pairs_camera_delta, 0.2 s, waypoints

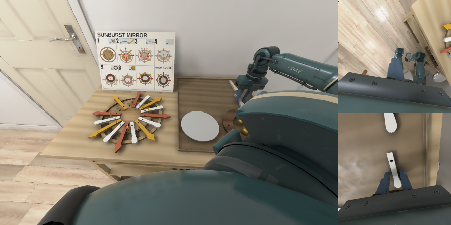R 366 -69 576, -1 70 72, 100 4 -3, 28. L -377 144 159, 2 70 71, 81 -43 40, 0. Base. Head -37 46. Camera 1189, 0 -70 -72

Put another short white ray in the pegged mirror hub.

R: position x=+0 y=+3 z=+3 grip=-28 | L: grip=+1 | base forward=+0 left=+0 turn_left=+0.0
